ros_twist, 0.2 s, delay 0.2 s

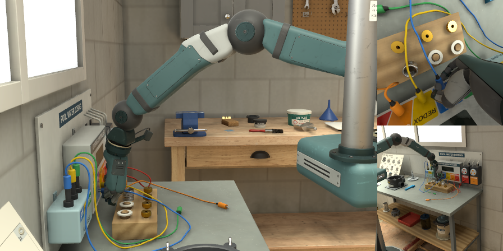R 424 605 84, 69 36 -62, -67 -1 -75, 3, tips 19 34 107, 18 59 107, 7 45 62. Base. Camera -766 606 463, 97 -19 -17, -19 -98 0

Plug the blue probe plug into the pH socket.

twist: {linear: {x: 0.000, y: 0.000, z: 0.000}, angular: {x: 0.00, y: 0.00, z: 0.00}}
gripper: {position: 0.000}
thumb: {thumb_x: 0.000, thumb_y: 0.015, thumb_z: -0.005}
index: {index_x: 0.006, index_y: -0.016, index_z: -0.011}
middle: {middle_x: 0.000, middle_y: 0.000, middle_z: 0.000}
cmd_vel: {linear: {x: 0.000, y: 0.000}, angular: {z: 0.00}}
